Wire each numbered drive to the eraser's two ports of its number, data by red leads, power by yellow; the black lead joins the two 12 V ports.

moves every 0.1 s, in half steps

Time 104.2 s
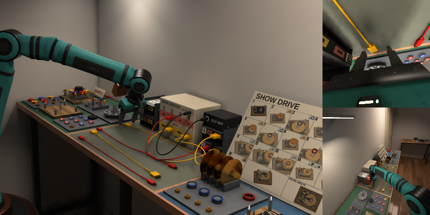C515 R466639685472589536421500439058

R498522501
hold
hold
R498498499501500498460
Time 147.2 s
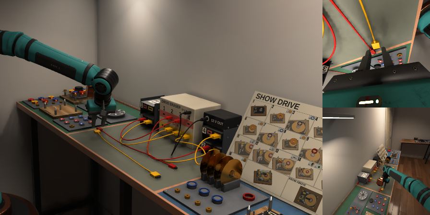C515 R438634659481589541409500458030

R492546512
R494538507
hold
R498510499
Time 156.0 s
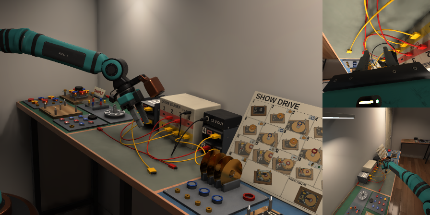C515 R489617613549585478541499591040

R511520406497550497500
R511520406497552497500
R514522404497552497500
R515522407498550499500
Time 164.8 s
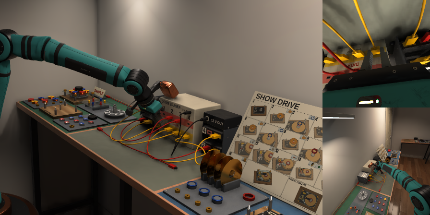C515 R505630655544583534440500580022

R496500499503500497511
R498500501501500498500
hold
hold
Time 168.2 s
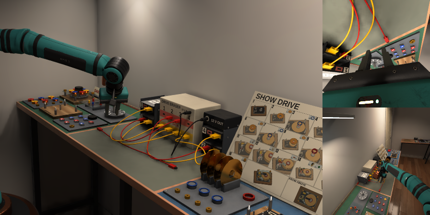C515 R451622662485588545405500469030

R450534524496456499500
R450534524498458499500
R452532522498462499500
R456528517498470499500
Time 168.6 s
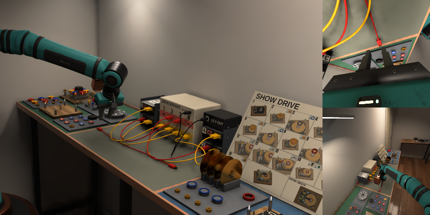C515 R444628666476589539415500447030

R465520513498478499500
R476510506498486499500
hold
hold
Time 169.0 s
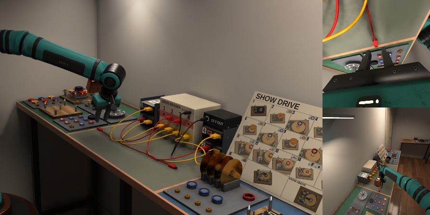C515 R440630667473589536420500440030

hold
hold
R498498501
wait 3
R495508503500504500500
R492522508500506500500
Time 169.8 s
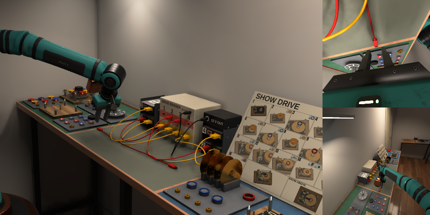C515 R440631668473589536420500441030

R491538512500510500500
R490548514501510498500
R491546510
R493538504
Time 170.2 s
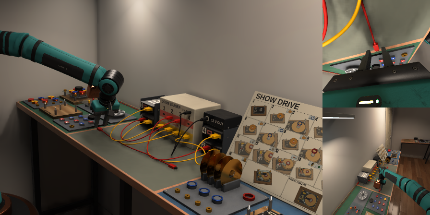C515 R439638670475589538417500445030

R496522501
hold
hold
R498496499500500500470
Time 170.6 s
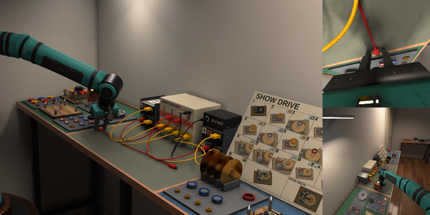C515 R439641670475589538416500445030

hold
hold
R498498499
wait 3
R494480500500504500500
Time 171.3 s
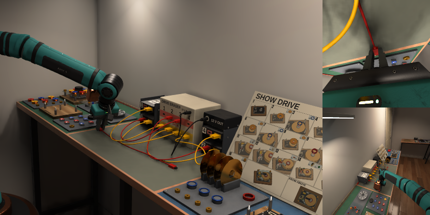C515 R439641670475589538416500445013

R488458499500508500500
R469428498500514500500
R449408496500520500500
R427398494500526500500
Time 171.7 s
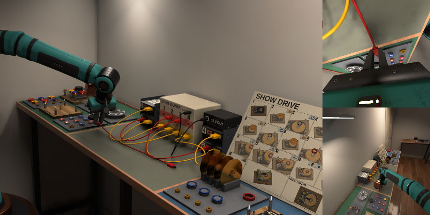C515 R435632670478589539413500451013

R411396492500530500500
R401398491500532500500
R397400490500532500500
R396400492500532500500
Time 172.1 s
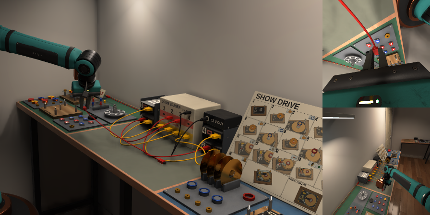C515 R420616669485589543406500467013

R396398492500532500500
R397398490500532500500
R397400490500532500500
R397400490502534501500
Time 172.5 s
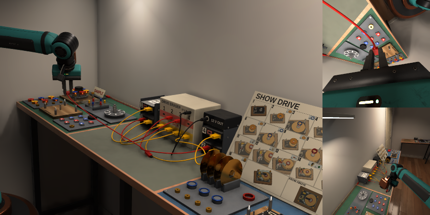C515 R404599667493589545401500485013

R407404493502536501500
R445424495500540500500
R496452501500542500500
R557490505500542500500
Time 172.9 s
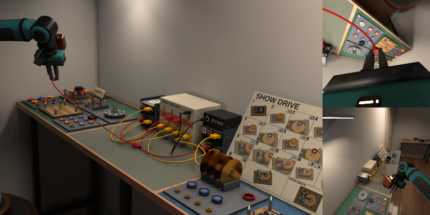C515 R393586667503589545400500507013

R601520509500540500500
R627540512500538500500
R637550513500538500500
R637552513501536498500
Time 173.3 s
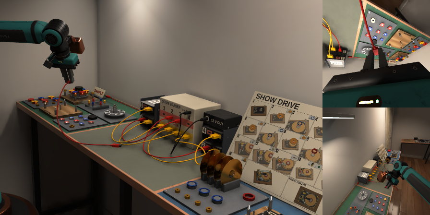C515 R411591669512589543404499529013

R637552513501536498500
R637552513501536498500
R638552511501538498500
R638550511501540498500
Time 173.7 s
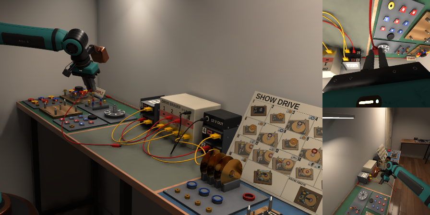C515 R434599671521589540412499548013

R637550513501540498500
R637550513499540498500
R635552514499538498500
R629548515499536498500
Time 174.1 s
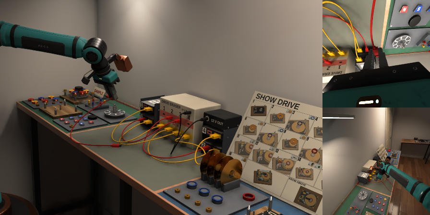C515 R456608672529590534426499567013

R619546520501534498500
R603542526501526498500
R584536533501520498500
R563526534499512498500
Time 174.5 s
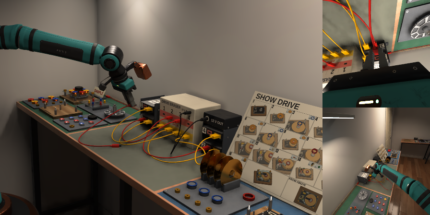C515 R475615676534589529438499578013

R545514531
R526506520
hold
hold
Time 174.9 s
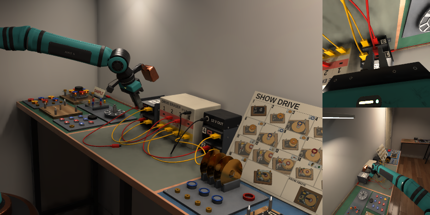C515 R481618680536589527440500580013

hold
R501496504
R504496507
R508496510
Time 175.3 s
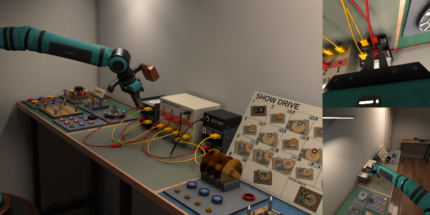C515 R482618681536589527440500580013

R509496511
R509496511502500499500
R513496514
R514496516504500495500
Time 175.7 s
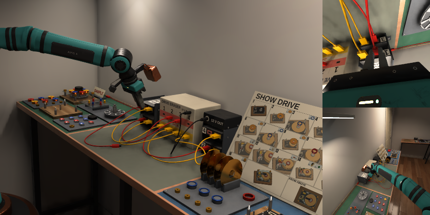C515 R483618682536589527440500580013

R516498517504500495500
R514498516504500495500
R516498517
hold
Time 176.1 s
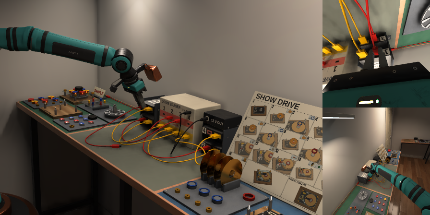C515 R484618682535590527440500580013

hold
R506500508
R496500499
R494500498
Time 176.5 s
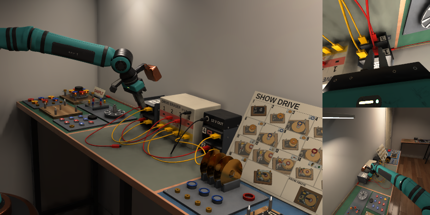C515 R484618682537589527440500580013

R496498499504500495511
hold
R498498499502500499500
hold
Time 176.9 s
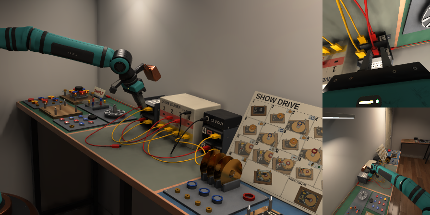C515 R484618683538588528440500580024

hold
hold
hold
R489482495500502500500
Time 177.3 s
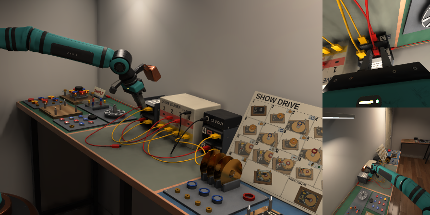C515 R484618682538588529440500580024

R481466485501504498507
R466452459501510498500
R452450433501516496500
R443466406503526497500
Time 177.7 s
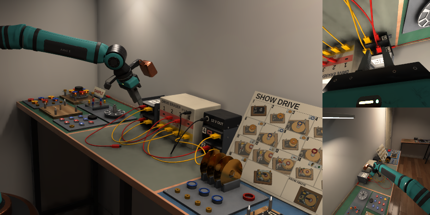C515 R479612676541587527445500583031

R442490387504532495500
R443512376504536495500
R446526373502538494500
R450536374502538494500
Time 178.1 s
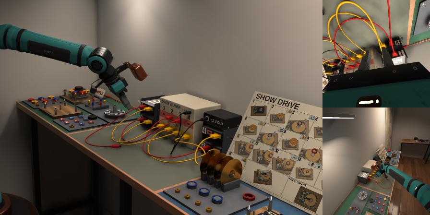C515 R470613656548585520463499593031

R452544373500538494500
R456552374500538494500
R460554375500538494500
R464556380500536494500
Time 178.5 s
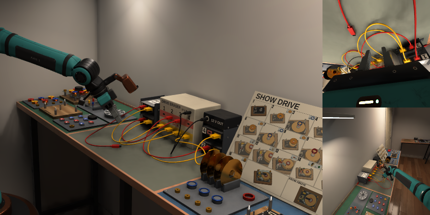C515 R463622636554583510483499599031

R470554390500532494500
R474546412499524496500
R480534436499518498500
R487520463
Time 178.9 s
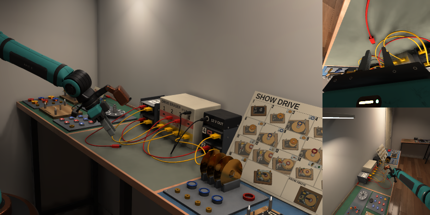C515 R459629622557582503497499600031

R492508483
hold
hold
hold
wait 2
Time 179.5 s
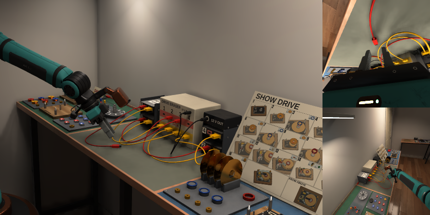C515 R458630621557582501498500600031

R502508499501498498500
R508520500501496498500
R515538500501494498500
R516548500500494500500
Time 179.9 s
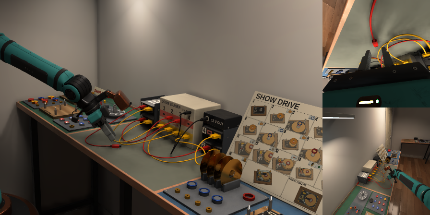C515 R460634621557582503495500600031

R511546499
R506538500
R500522500500498500500
hold
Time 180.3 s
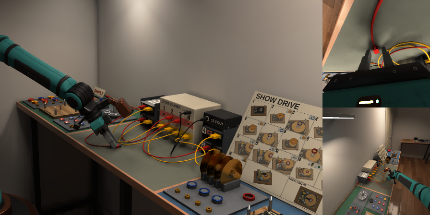C515 R461641621557582504494500600031

hold
R496498499500500500469
hold
R498496499
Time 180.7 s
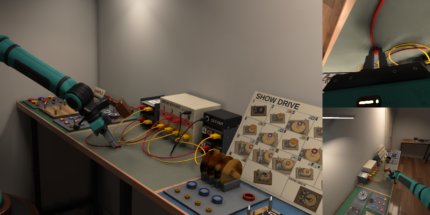C515 R461641621557582504494500600013

R498496499
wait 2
R499480502501496498500
R507460506501490498500
R525434521500480500500
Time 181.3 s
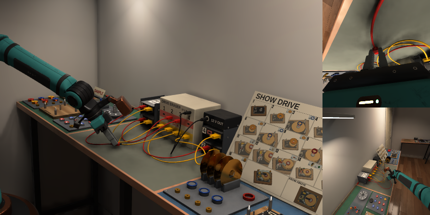C515 R462637621557582506491500600013

R547420540500470500500
R570416561500462500500
R586422573500458500500
R594430582501454498500
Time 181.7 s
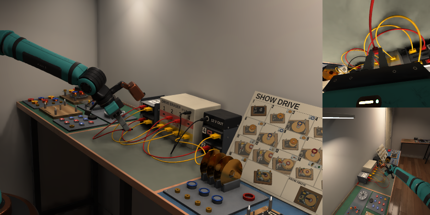C515 R474625630554582516470500596013

R599438583502454499500
R599448585502456499500
R598460583502460501500
R588478574500466500500
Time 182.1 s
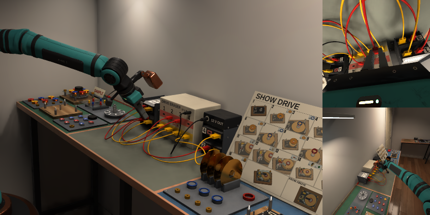C515 R490617644548582529448500585013

R578494565501474498500
R561502550502484499500
R544502537
R523500521
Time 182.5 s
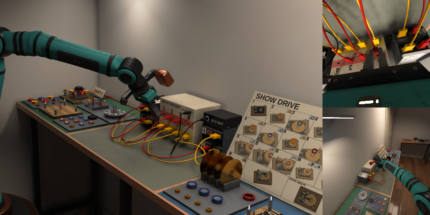C515 R501617652545582534440500580013

R510498509
hold
hold
hold
R499496502
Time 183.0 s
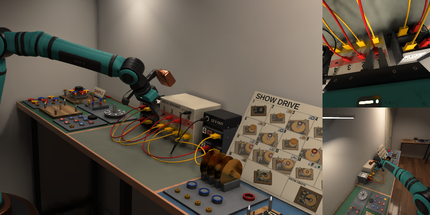C515 R502617653546582535440500580013

R503496505
R508496508
R509498511
R511498511
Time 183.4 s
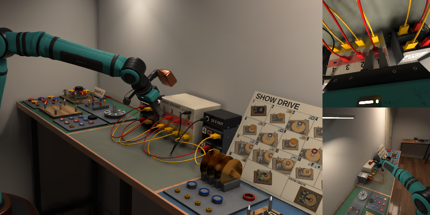C515 R503618654545582534440499580013

R511498513
R515498514
R518500517
R518500517
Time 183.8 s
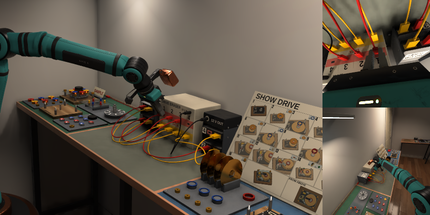C515 R505617655544583534440500580013

R514500516
R516500517501500496500
hold
hold
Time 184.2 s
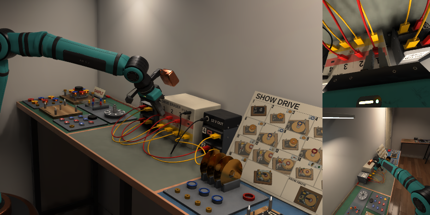C515 R505617655544584533440500580013

hold
R505500505
R496500499
R495500496
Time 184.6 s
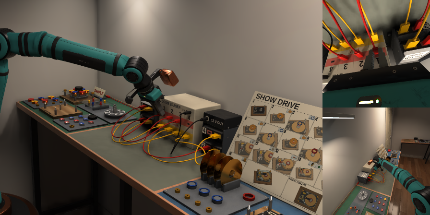C515 R505617655545583533440500580013

R496500499503500497511
R498500501
hold
hold
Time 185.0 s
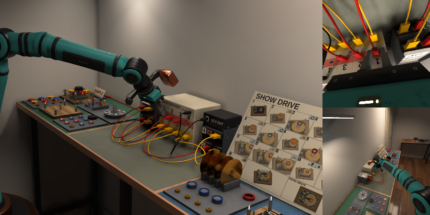C515 R505618656546582534440500580024

hold
hold
hold
hold
R489482495
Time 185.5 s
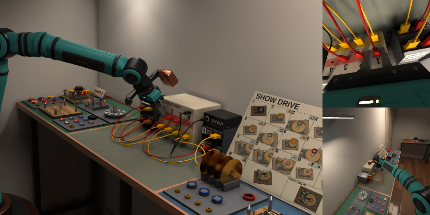C515 R504618655546582534440500580024

R479466494501504498539
R460444503503512497500
R445432520504522495500
R438434545504532493500
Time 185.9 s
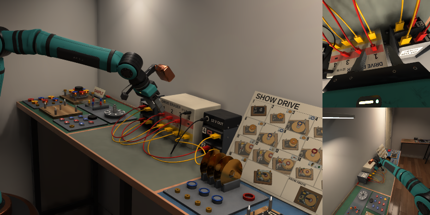C515 R500611655548581533444500583063

R439444564504540493500
R441456577505544491500
R446462583505546491500
R452466584503546488500
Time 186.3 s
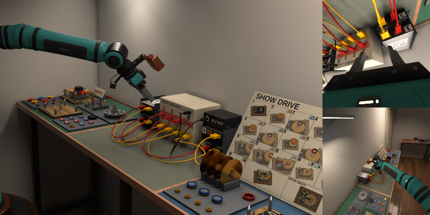C515 R491603667558578522465500594063

R458472586503546490500
R465480588503546490500
R473486590503546490500
R481492592503546490500
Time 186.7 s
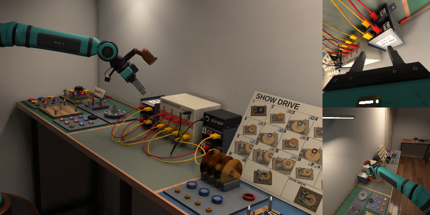C515 R485600681566575506491500600063

R489498594501546490500
R494504596500546492500
R501510596498546491500
R506514597498546491500
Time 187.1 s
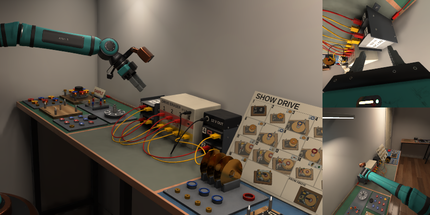C515 R484601697569572488517500599063

R511518596498546491500
R514526593498546491500
R518538586498546493500
R523564567498544493500
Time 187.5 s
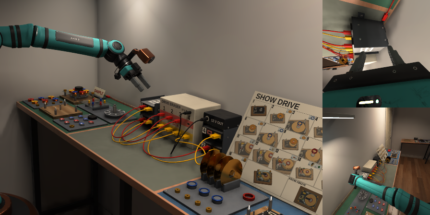C515 R487605712566568469542500591063

R531586546497542495500
R533604522497534495500
R534606505499526498500
R526588497499516498500
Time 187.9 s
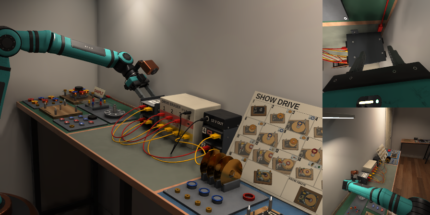C515 R493621718560566455560500580063

R516564494
R507536496
hold
hold
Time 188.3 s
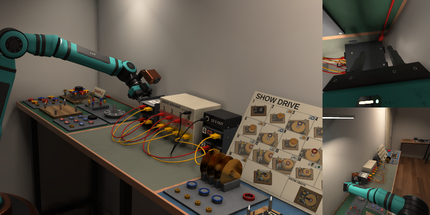C515 R495630717559565452563500578063

hold
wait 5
R503506497
R510520494500498500500
R517536492500496500500
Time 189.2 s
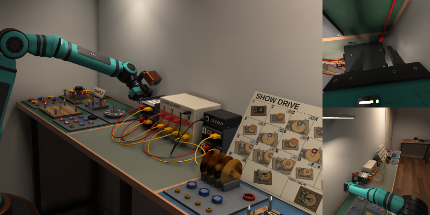C515 R496632717559565453563500578063

R517546490500494500500
R513544491
R506538493
R501522498
